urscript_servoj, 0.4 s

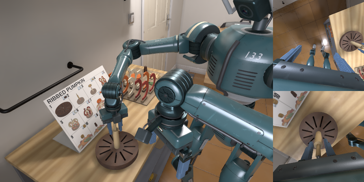R joints 78 43 -93 91 -99 79 -38, 492 -215 143, 0 0 -100, -100 5 0, 36. L joints 91 29 -79 93 -89 102 -116, 477 109 327, 0 0 -100, 0 -100 0, 110. Torso joints 469. Base. Camera 686 334 719, -41 -73 -54, -87 49 -1
servoj([1.3602, 0.7461, -1.6306, 1.5881, -1.7333, 1.3706, -0.6568]) # right
rq_move(173) # right
servoj([1.5869, 0.5138, -1.3720, 1.6249, -1.5450, 1.7763, -2.0264]) # left
rq_move(0) # left
set_torso([0.469])
set_base([0.000, 0.000, 0.0000])

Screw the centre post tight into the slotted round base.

servoj([1.3455, 0.7474, -1.6095, 1.5908, -1.7456, 1.3821, -0.3230]) # right
rq_move(255) # right
